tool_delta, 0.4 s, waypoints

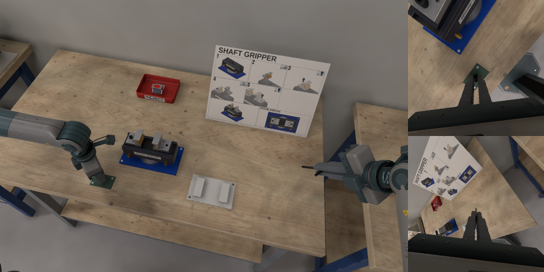R 340 677 353, -27 82 51, 48 57 -66, 5. L -337 911 428, 0 100 0, 53 -1 -85, 12. Base. Camera 941, 2 83 56, 100 -3 0

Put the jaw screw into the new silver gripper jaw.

R500500500500500500495 L512502420500500502488 B500500500
